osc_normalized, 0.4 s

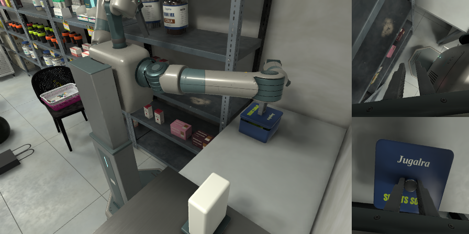R 529 -540 134, 0 0 -100, -100 -2 0, 28. L 237 24 530, 16 -20 -97, -76 -65 0, 25. Base. Camera -481 -884 819, 57 58 -59, 69 -73 -5

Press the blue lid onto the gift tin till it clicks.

[-0.002, 0.000, -0.007, 0.000, 0.000, 0.000, 0.71, 0.002, 0.001, 0.000, 0.000, 0.000, 0.000, 0.62, 0.000, 0.000, 0.000]
